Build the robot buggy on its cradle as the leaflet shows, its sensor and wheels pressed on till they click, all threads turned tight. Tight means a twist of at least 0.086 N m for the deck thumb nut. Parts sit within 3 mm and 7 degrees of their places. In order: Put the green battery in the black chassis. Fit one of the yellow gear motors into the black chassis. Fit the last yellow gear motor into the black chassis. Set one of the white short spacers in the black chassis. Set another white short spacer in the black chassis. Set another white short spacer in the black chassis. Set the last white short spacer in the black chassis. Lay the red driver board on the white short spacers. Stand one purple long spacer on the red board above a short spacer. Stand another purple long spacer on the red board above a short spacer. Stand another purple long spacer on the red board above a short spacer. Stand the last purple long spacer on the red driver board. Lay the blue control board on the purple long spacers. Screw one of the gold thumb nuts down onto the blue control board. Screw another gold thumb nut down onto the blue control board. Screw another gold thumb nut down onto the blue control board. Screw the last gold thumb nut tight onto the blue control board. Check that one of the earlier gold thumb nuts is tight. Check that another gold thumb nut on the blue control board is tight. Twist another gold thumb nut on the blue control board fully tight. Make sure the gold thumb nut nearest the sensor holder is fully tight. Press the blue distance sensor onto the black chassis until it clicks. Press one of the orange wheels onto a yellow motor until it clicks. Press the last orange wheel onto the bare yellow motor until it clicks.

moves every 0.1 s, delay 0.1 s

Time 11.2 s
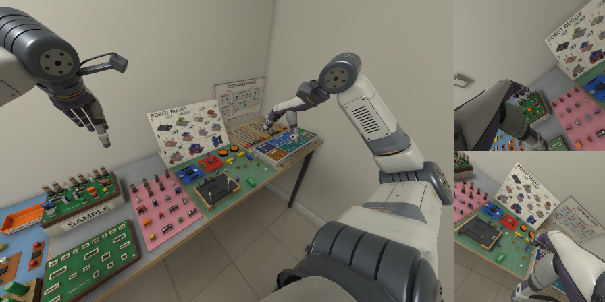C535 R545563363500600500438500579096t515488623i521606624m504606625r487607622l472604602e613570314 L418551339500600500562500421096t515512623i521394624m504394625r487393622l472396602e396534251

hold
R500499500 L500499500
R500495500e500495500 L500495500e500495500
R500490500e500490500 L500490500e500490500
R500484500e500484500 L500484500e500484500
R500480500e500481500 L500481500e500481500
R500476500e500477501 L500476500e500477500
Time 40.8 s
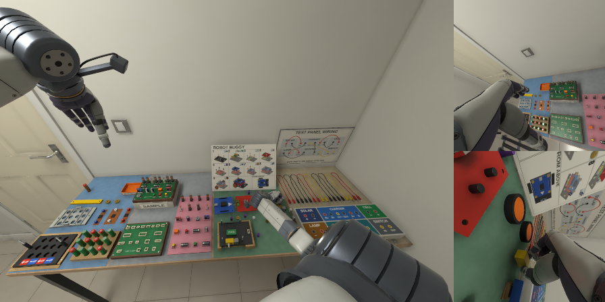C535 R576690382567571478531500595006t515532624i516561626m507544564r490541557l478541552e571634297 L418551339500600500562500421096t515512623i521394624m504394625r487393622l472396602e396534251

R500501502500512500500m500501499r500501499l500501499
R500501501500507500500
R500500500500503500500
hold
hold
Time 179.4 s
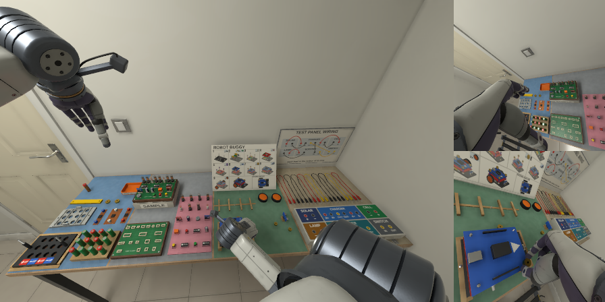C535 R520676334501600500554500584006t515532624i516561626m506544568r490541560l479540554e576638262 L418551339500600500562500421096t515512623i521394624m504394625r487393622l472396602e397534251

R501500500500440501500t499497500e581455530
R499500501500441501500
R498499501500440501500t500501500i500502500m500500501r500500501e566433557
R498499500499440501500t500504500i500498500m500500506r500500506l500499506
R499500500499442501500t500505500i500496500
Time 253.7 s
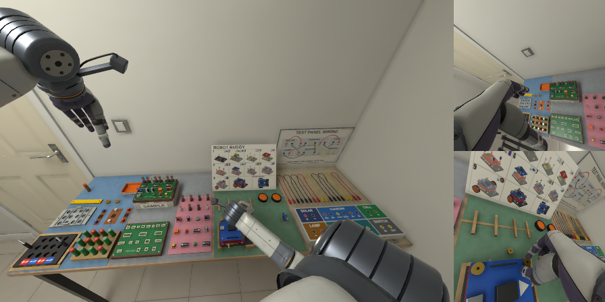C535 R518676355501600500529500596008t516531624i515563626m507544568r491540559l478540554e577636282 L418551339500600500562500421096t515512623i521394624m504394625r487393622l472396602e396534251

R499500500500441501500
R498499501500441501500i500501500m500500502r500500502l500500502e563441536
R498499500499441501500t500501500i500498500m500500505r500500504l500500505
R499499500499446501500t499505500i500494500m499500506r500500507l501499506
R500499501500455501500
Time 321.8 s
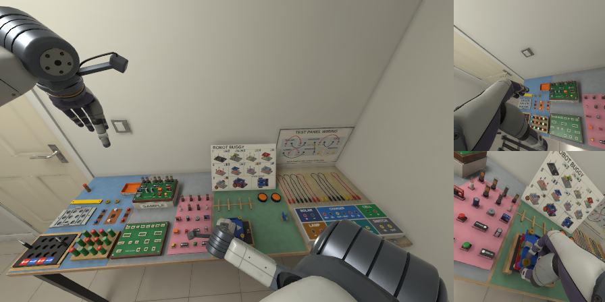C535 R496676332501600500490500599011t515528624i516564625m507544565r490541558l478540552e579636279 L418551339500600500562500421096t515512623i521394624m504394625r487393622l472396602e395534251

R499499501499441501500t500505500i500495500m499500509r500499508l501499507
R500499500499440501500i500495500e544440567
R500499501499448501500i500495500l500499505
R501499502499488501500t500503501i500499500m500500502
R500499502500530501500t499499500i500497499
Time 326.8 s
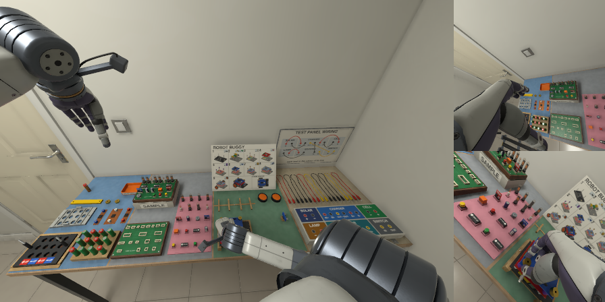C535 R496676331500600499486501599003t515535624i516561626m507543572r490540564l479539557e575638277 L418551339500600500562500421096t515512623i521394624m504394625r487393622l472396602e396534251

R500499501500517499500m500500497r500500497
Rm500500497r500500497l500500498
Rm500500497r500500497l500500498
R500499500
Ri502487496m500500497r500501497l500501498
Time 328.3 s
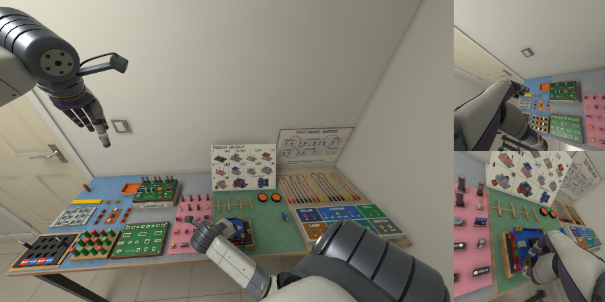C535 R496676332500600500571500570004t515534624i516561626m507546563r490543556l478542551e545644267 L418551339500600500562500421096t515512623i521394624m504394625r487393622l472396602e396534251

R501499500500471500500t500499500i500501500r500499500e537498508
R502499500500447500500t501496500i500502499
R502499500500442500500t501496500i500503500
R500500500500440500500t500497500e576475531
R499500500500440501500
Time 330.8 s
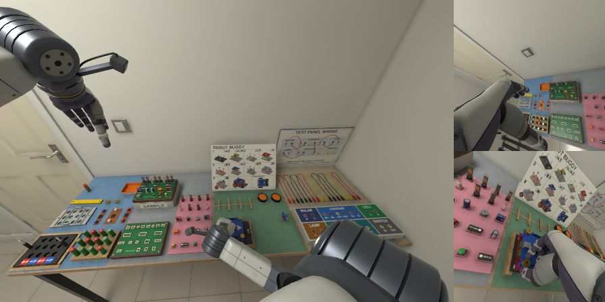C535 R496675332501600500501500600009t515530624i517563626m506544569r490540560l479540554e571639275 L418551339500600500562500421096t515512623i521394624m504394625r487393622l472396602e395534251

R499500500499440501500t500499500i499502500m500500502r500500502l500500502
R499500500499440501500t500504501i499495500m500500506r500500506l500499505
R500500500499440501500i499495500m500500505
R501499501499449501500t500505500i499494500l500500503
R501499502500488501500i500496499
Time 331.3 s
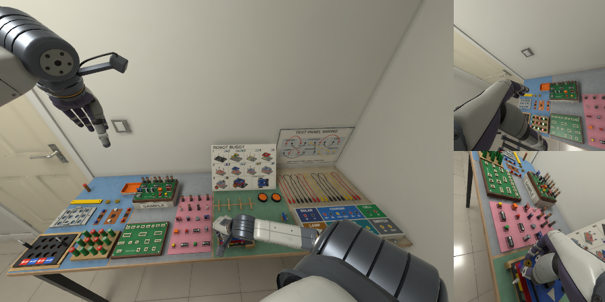C535 R495675331501600500415501553005t515532625i515561626m506544574r491540566l479539559e596614304 L418551339500600500562500421096t515512623i521394624m504394625r487393622l472396602e395534251

R500500502500531501500t500507498i501491497m500500499r500500499l500500499e488528468
R499500499500554501500t501513496i502487495m500500497r500500497l501500497
R500499500500560500500t502515495i502487495
R501499500500560500500t503514495m500500497r500500497l501501497
R500499501500561500500t504513496m500500497r500500497e431539453
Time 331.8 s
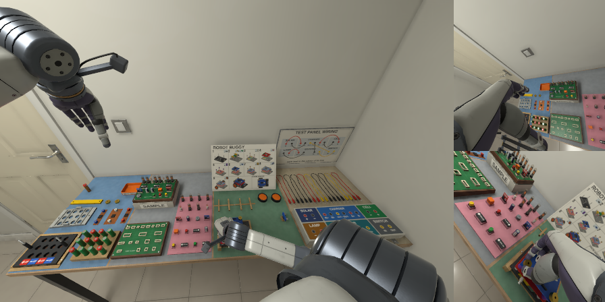C535 R496676332500600499477501597003t513534624i515560626m506544571r491540563l479539556e580635280 L418551339500600500562500421096t515512623i521394624m504394625r487393622l472396602e396534251

R500499501501561499500m500500497l500500498
R500499500501559499500m500500497r499500497l500500498
R500499499500551499500e434512483
R500499499500541499500m500500497r500500497l500501498
R500499499500525499500
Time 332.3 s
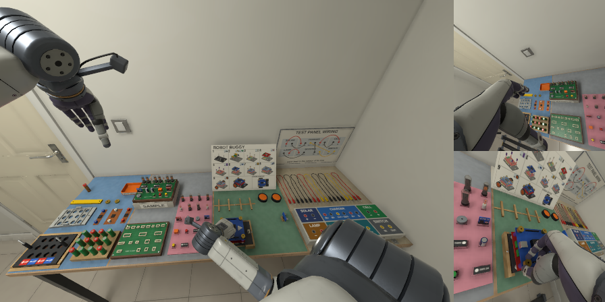C535 R496676332499600500564500577004t513534624i516560625m506544567r490540559l479540553e548644267 L418551339500600500562500421096t515512623i521394624m504394625r487393622l472396602e396534251

Rm500500497r500501498l500501498
R500499498
Rm500500497l500501499
Rm500501498r500501499
R500500499500500500500
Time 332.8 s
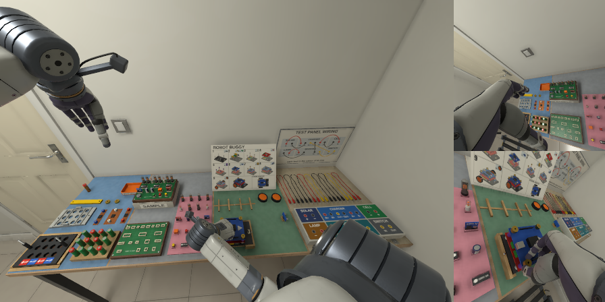C535 R496676332500600500570500572004t513534624i516560625m507545563r490541557l478542551e545644266 L418551339500600500562500421096t515512623i521394624m504394625r487393622l472396602e396534251

hold
R500499499r499501499
hold
Rt503507498i501492498r500501500
Rt500501500i500499500r501500500
Rt500498500i500502500r501499500
Rt500496500i499503500r500499500
Rt501494500i500505500m500500502r500499502l500499501
Ri499505499m500501504l500500503
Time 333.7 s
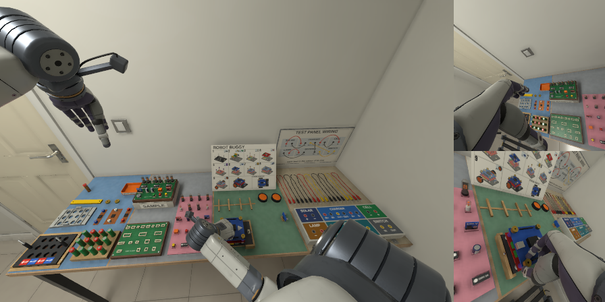C535 R496675332500600500570500572009t513531624i515564626m507545563r491541556l478542551e545644266 L418551339500600500562500421096t515512623i521394624m504394625r487393622l472396602e396534251

Rt502497500i500502499m500499505r500499505l500499503
Rm500498507l501498506
R500498500t501500500i500499500m500498506
R500492499499501500500m500500505r500500502l500500503
R500487499t500497500i500503500m500500502r500500502l500500502
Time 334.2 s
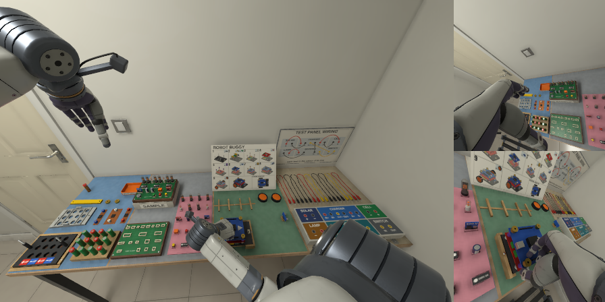C535 R496675332500600500570500571013t515527624i515567625m507543572r491540562l479539558e545644266 L418551339500600500562500421096t515512623i521394624m504394625r487393622l472396602e396534251

R500487500i500503500m500500502
R500491500r500500502
R500495500r499500502
hold
Rr500500501
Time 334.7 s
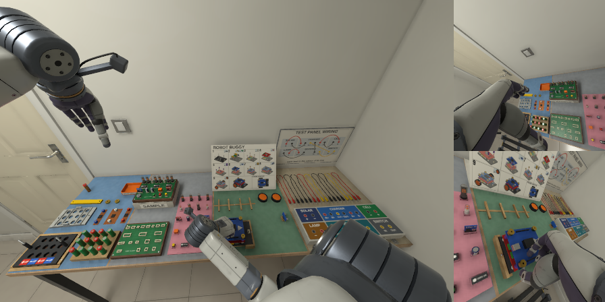C535 R496670332500600499571501571017t515524624i515569625m507543574r490540565l479539559e544644267 L418551339500600500562500421096t515512623i521394624m504394625r487393622l472396602e396534251

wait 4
R500501500
hold
hold
hold
Ri500501500
Rt500494501i501508502m499501507
Rt500481502i502520502m498507527
Rt500471500i505529500m497531545
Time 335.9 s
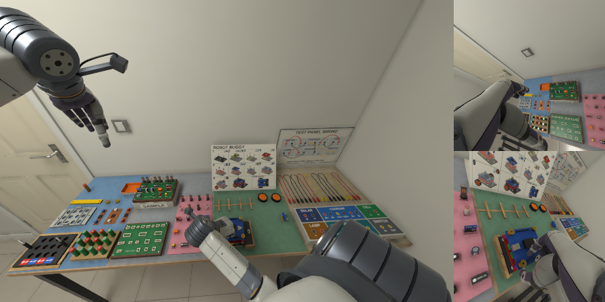C535 R496670332500600499571500571024t515521625i516575627m506543579r490540566l479539559e544644267 L418551339500600500562500421096t515512623i521394624m504394625r487393622l472396602e396534251

Rt501471497i506527497m500559540
Ri506516497m501547523
Rm503530504
Rm501513499
hold
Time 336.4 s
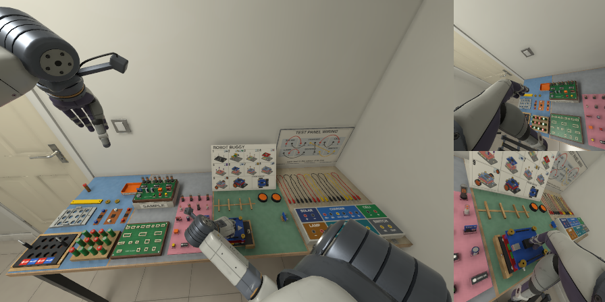C535 R496670332500600499571501571096t515489623i523606624m506601626r490540566l479539559e544644267 L418551339500600500562500421096t515512623i521394624m504394625r487393622l472396602e396534251

Rt500501501i501499501m500499500
R500500500500489500500t500518502i500488501m500487500
R500500501500472500500t500517501i500487501
R501500500500459500500i500488500m500488500e552495511
R501500499500455500500t499510500i500489500m500488501
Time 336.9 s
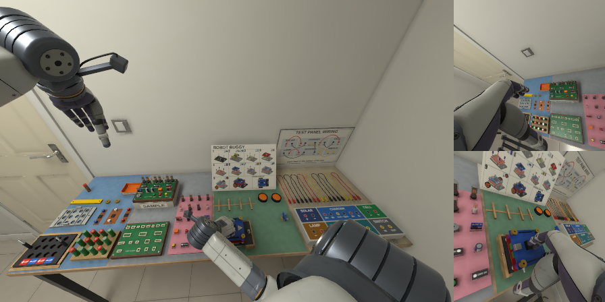C535 R496670332500600499551500586075t516504625i523593626m506594625r490540566l479539559e555643269 L418551339500600500562500421096t515512623i521394624m504394625r487393622l472396602e396534251

R501500499500455501500t499514500i500489500m500488500
R500500500500455501500t500514500i500488500m500488500e558481523
R500500500500456501500t500511500i500489500m500488500
R500500500500455500500t500509500i500488500m500488500
R500500500500467501500t500509500i500488500m500489500
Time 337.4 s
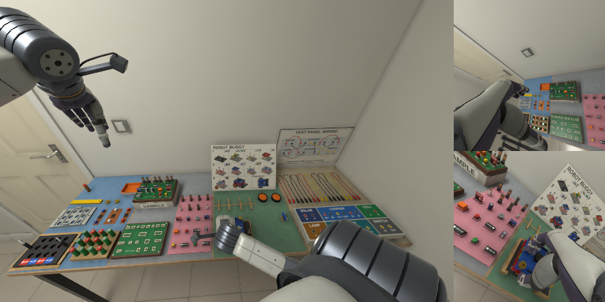C535 R496670332501600500474500597040t515521624i523575626m506575626r490540566l479539559e583633282 L418551339500600500562500421096t515512623i521394624m504394625r487393622l472396602e396534251

R500499500500483501500t500501499i500498499m500498499
Rt501507498i500496499m500496498r500501498l500500499
Rt501500500i500498500m500499500r500500501l500500501
R500500500t500505500i500495500m500496500r499500500l500500499
Rt500508498i499495499m500495499r500500497l501500497
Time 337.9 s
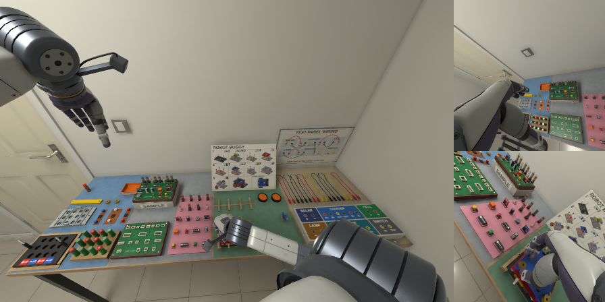C535 R496670331500600500452500588024t515528624i524566625m506567625r490540565l478539559e588630286 L418551339500600500562500421096t515512623i521394624m504394625r487393622l472396602e396534251

Rt499500500i500499500m501500500r500500501l501500500
R501502501t500496501i500502501
R501507500t500499501i500501501m500500501r500500502l500500502
R501512500t500498501i500501500m500501501
R500513499t500504499i500497499m500498499
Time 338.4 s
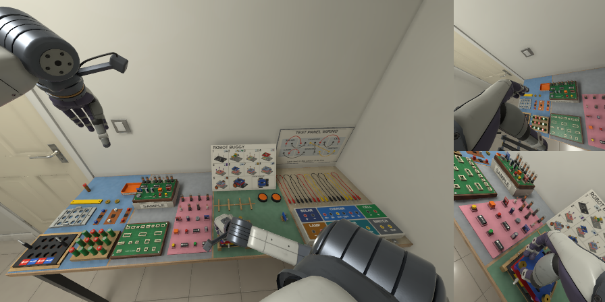C535 R496672331500600500453500588021t515529624i523565626m506565625r490540566l479539559e588630285 L418551339500600500562500421096t515512623i521394624m504394625r487393622l472396602e396534251

R500511500t500499500i501500500m500499500
R500506500m500500501
Rm500501501
hold
hold
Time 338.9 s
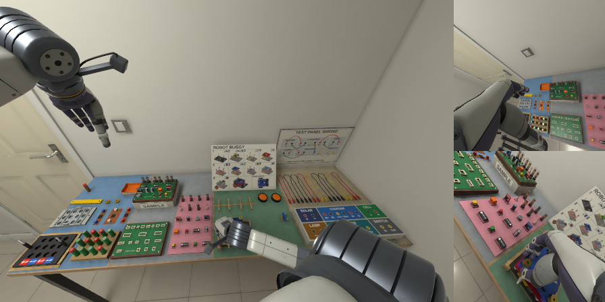C535 R496676331500600500453500588021t515529624i524565625m507565626r490540566l479539559e588630284 L418551339500600500562500421096t515512623i521394624m504394625r487393622l472396602e396534251

Rt500504501i500495500m500494500
hold
Rt500505500i500495500m500494500
Rt500506500i500495500m500499500
Rt500501499i500495500m500499499
Ri499494500
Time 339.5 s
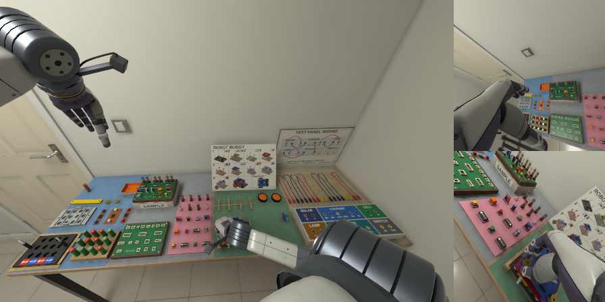C535 R496676332500600500453500588012t515533625i524558626m507561626r490540566l479539559e588630284 L418551339500600500562500421096t515512623i521394624m504394625r487393622l472396602e396534251

Rt500509498i499497499m499494498
Rt502520494i498492496m499490496r500500498l500500498
Rt502524492i498491495m499489495r500500497
Rt502522492i498491496r500500497l501500497
R500500500500505500500t502522492m500489495r500500497e496503498
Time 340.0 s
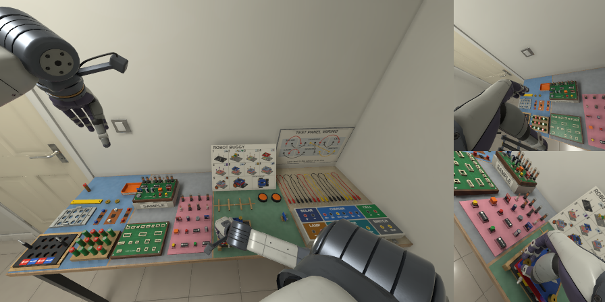C535 R496676331500600500453500588008t515535625i524556625m506559626r490540563l479539557e588630284 L418551339500600500562500421096t515512623i521394624m504394625r487393622l472396602e396534251

R500500501500524500500m500488495r500500497l501501498e475517480
R500500501500543500500i497490497r500500497l500500498
R500500500500554500500t502523491r500500497l500500498e435532459
R500500499500550499500t504526490i497489496m499487494l500500498e440523476
R500500500500531499500t506521492i498492496m499488494r500501497l500501498
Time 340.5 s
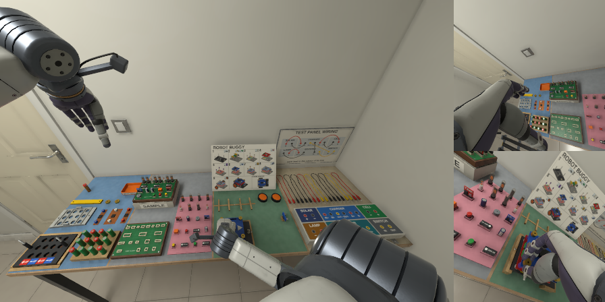C535 R496676332499600500519500598007t511536624i524555625m507560626r491540559l479540554e566641270 L418551339500600500562500421096t515512623i521394624m504394625r487393622l472396602e396534252

R501500500500512499500t508520493m499487494l500501498
Rt510522492i498492497m499485493
Rt511525489i498491496m499484492r499501499l500501499
Rt511528488i497489495m498482491l500501499
Ri497488495r499502499
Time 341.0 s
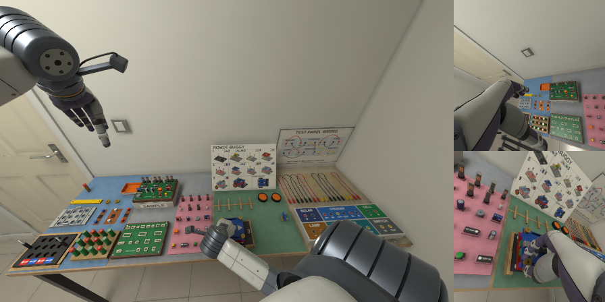C535 R496676331500600500529500596007t512536624i524555625m507560626r490541557l478541551e562642269 L418551339500600500562500421096t515512623i521394624m504394625r487393622l472396602e396534251

Rt509526489m498483492
Rt505513496i499494498m500492497r500501500
Rt500499500i500501500m501501500r500499500
Rt500498500i500503500m501503500
Rt500496500i500504500m501505500r500499500
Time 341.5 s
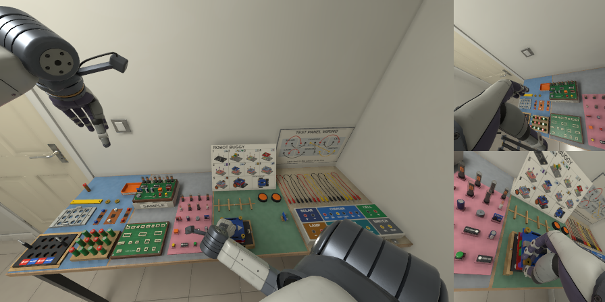C535 R496676331500600500529500596011t511534624i524557625m507562626r490542556l478542551e562642269 L418551339500600500562500421096t515512623i521394624m504394625r487393622l472396602e396534251

Rt502495500i500506500m501505500r500500502l500499501
Rt503496500i499507500m500502499r500499504l500499503
Rr500499507l500499503
Ri500502500m499499499l501499505
Rt501500500i500499500r500500504l500500503
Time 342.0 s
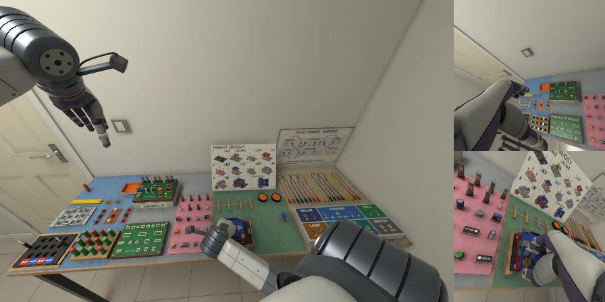C535 R496676331500600500529500596021t514529624i524565625m507565625r490540563l478540555e562642269 L418551339500600500562500421096t515512623i521394624m504394625r487393622l472396602e396534251

Rm500499500r500500502l500500503
Rr500500502
R500500500500495500500r500500502
R500500501500476500500l501500501e532490514
R501500501500457500500
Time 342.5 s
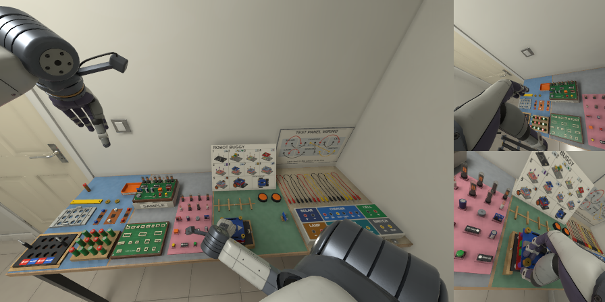C535 R496676332500600500516500599020t515529624i524564625m507564625r490540566l478540558e567641272 L418551339500600500562500421096t515512623i521394624m504394625r487393622l472396602e396534251

R502500500500447500500e565469539
R501500499499449501500l500499501
R500500500499469501500
R499499500500487501500
hold
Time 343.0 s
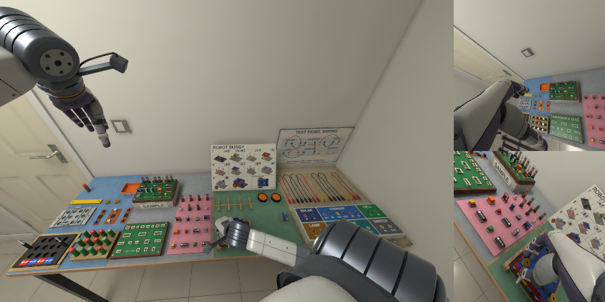C536 R496676331500600500453500588020t515529624i524564625m507564625r490540566l478539559e588629286 L418551339500600500562500421096t515512623i521394624m504394625r487393622l472396602e395534251

R500500499
Rt500501500m500499500
Rt500505500i500496500m500495500
hold
Rt500504500i500496500m500495500
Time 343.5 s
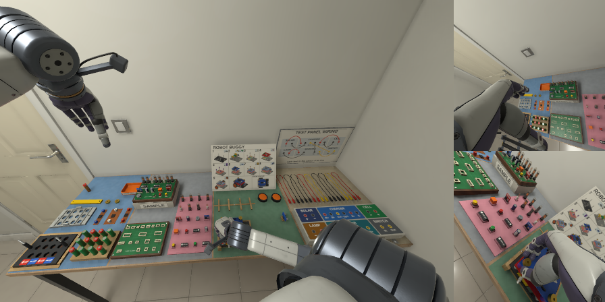C535 R496676331500600500453500588014t515532624i524561625m507561625r490540566l478539559e588629286 L418551339500600500562500421096t515512623i521394624m504394625r487393622l472396602e396534251

Rt500499500i500496500m500498500
Ri500495500m499500500
Rt500502500i499500500m499498500
Rt501514496i499496498m499493497r500500498l501500499
Rt502522492i498492496m500490495r500500497l501500497
R500500500500514500500i498491496
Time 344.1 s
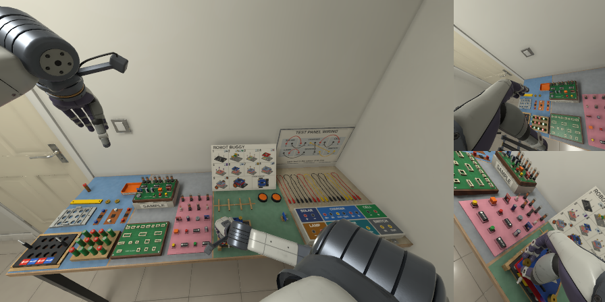C535 R497676331500600500453500588010t514534624i524558625m506559625r490540565l479539559e589629286 L418551339500600500562500421096t515512623i521394624m504394625r487393622l472396602e396534251

R499500500500535500500i498491497m500490496r500500497l501500497
R499499500500550500500t504521492i498489496m499488495r500500497e442534460
R500499500500554499500t506524491i498488496m499487494l501501498
R500500500500542499500t507527489i498488495m498484492r500500497l500500498
R501500499500521499500i498490496l500500498
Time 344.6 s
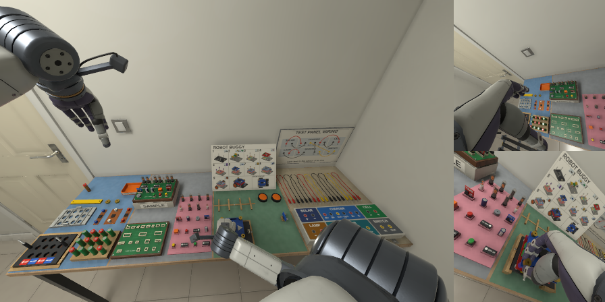C535 R496676332500600500519500598008t513535624i524556624m507560626r490540561l479540555e564642270 L418551339500600500562500421096t515512623i521394624m504394625r487393622l472396602e396534251

Rm499483491r500501497l500500498
R502499500500500500500t507517494i498494498m501489495l500501498
Rt507519493i498492497m501488494r500501498
Rt506523491i497490496m500487493r500501498l500501499
Rt506525489i497488495m500485492l500501499
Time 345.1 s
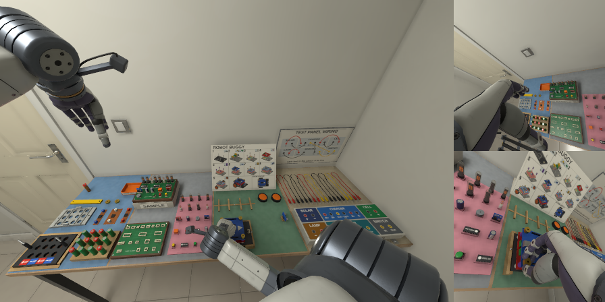C535 R496676331500600500529500596007t513536624i524557625m506559625r490541557l479540552e562642269 L418551339500600500562500421096t515512623i521394624m504394625r487393622l472396602e396534251

Rr499501499
Rr499502499l500501500
Rt506522492i497490496m498487494
Rt505518494i497492497m498489495
Rt504513496i498494498m499492497
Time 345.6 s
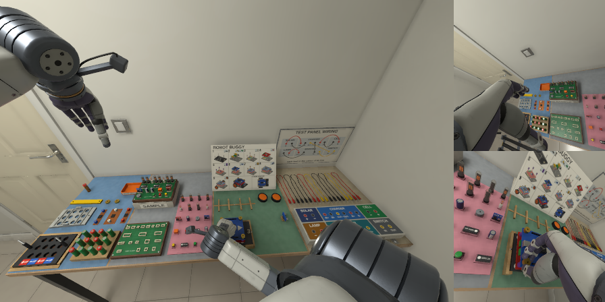C535 R496676331500600500529500596007t514535624i524557625m507558625r490543556l478542551e562642269 L418551339500600500562500421096t515512623i521394624m504394625r487393622l472396602e396534251

R500500500t501504499i500498499m501498499
Rt500499500i501501500m501501500r500499500
Rt500497500i500503500m501503500
Rt500496500i500505500m501504500
hold
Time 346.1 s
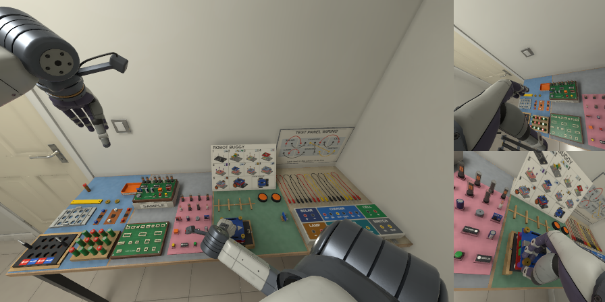C535 R496676331500600500529500596015t513532624i525561625m508562626r490542556l478542551e562642269 L418551339500600500562500421096t515512623i521394624m504394625r487393622l472396602e396534251

hold
Rt501499500m499501499r500500502l500499501
Ri499501500r500500504l501498503
Rr500499503l501498506
Rm499500500r500499506l500500504
Rl500500502
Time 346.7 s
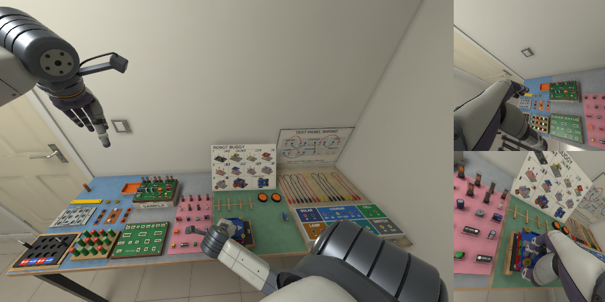C535 R496676331500600500529500596019t514530624i524564625m507564625r490541560l479540555e562642269 L418551339500600500562500421096t515512623i521394624m504394625r487393622l472396602e396534251

R499500500500487500500r500499505l500500502e518495509
R500500500500466500500r500500502
R501500501500450500500r500500502
R501500500500444501500l501500501e565465543
R501499500500457501500t501500500
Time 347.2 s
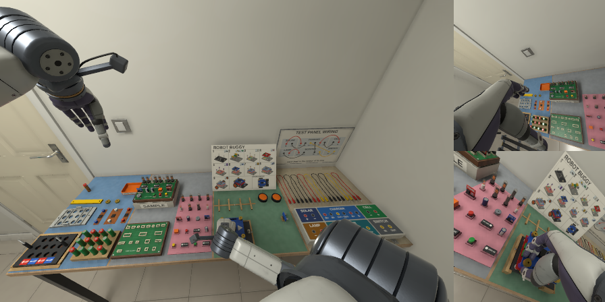C535 R496676332501600500480500598019t514530624i524564625m507564625r490540566l478540558e583634281 L418551339500600500562500421096t515512623i521394624m504394625r487393622l472396602e396534251

R501499499499479501500l500500501
Rl500499501
R499500499500499500500
hold
hold
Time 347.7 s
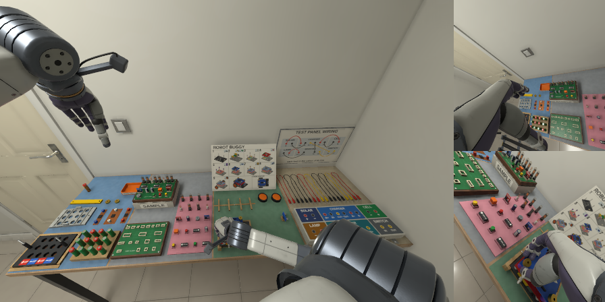C535 R497675331500600500452500588019t515530624i524564625m507564625r490540566l478539559e589629287 L418551339500600500562500421096t515512623i521394624m504394625r487393622l472396602e396534251

hold
Rt500501500
Rt500504500i500496500m500496500
hold
Rt500504500i500496500m500496500
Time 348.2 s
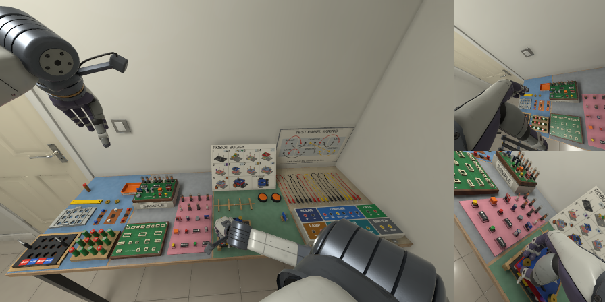C535 R496676331500600500452500588015t515532624i524562625m507562625r490540566l478539559e589629286 L418551339500600500562500421096t515512623i521394624m504394625r487393622l472396602e396534251

Rt500499500i500496500m500501500
Rt500499500i500496500m500501500
Ri500496500
Rt500507498i499498499m500497499
Rt501514496i498496498m499493498r500500497l501501498
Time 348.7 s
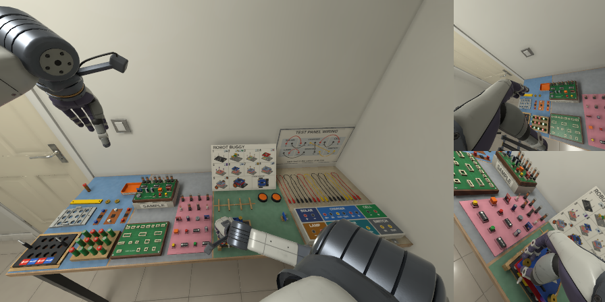C535 R496675331500600500452500588012t515532624i524557625m507562625r490540566l478539559e589629286 L418551339500600500562500421096t515512623i521394624m504394625r487393622l472396602e396534251

Ri499496498
R500500500500501500500t502513496i499494498m500494498r500500497l501501497
R500500501500514500500t502515495i499492497m500493497r500500497
R499500501500535500500t502518493i498491496m500492496r500500497l500500498
R499500500500549500500i498492497r500500497l500500498e443533460
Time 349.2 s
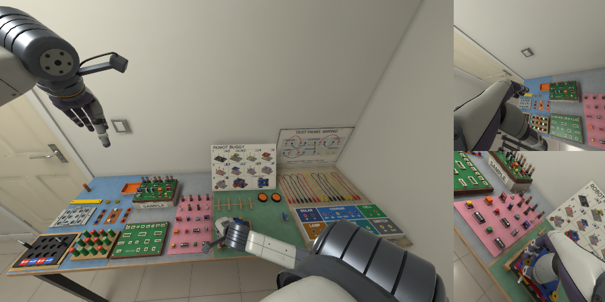C535 R496676331500600499473500596008t513535624i524557625m506560625r490540562l479540556e582634280 L418551339500600500562500421096t515512623i521394624m504394625r487393622l472396602e396534251

R500500500500555499500t504520493i498491497m499490496r500500497l500500498
R501500500500542499500t506522492i498491496m499487494l500501498
R502500499500520499500t506523491i498491497m499484493r500501497l500501498
Rt507524490m499482492l500501498
R502500500500499500500m499481491l500501498
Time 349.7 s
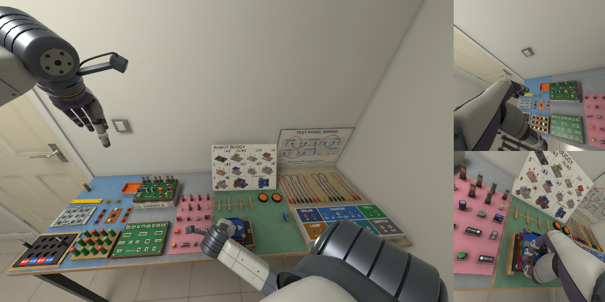C535 R496676331500600500529500596006t513537623i523553624m507562626r490541558l478541552e562642268 L418551339500600500562500421096t515512623i521394624m504394625r487393622l472396602e396534251

Rr500501499
hold
hold
Rt507525489r499501499
R502500500t505519493i498495498m497486494
R504500500t502507498i499498499m499495498r500501500
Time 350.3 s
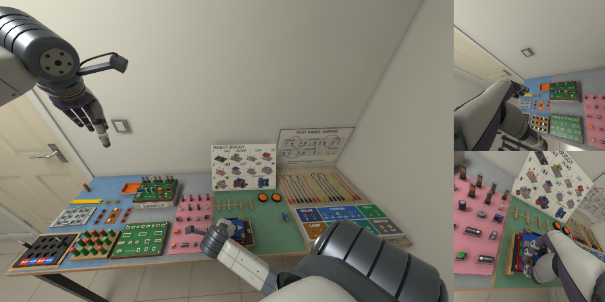C535 R496676331499600500528500596006t514537623i524553624m509562626r490543556l478542551e562642269 L418551339500600500562500421096t515512623i521394624m504394625r487393622l472396602e396534251

R506500501499499499500t500499500i500501500m500501500r501499501
Rt500497500i500503500m501503500
R505500500500496499500t500496500i500504500m501504500
R505501500500478500500
R503501500500457500500m500501500
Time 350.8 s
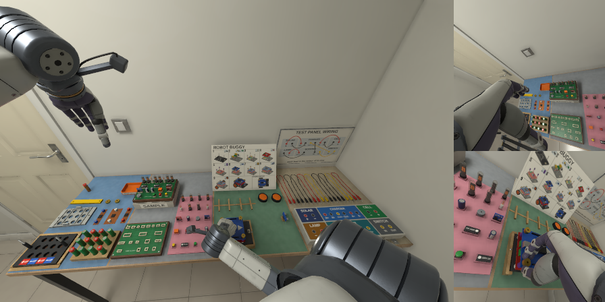C535 R497676332500600499518501598016t513532624i524559625m509566626r491542557l478542551e566641270 L418551339500600500562500421096t515512623i521394624m504394625r487393622l472396602e396534251

R501500500500445500500m500499500e567470539
R500500499500447501500
R500500499499465501500i499498499
R500500498499485501500
hold
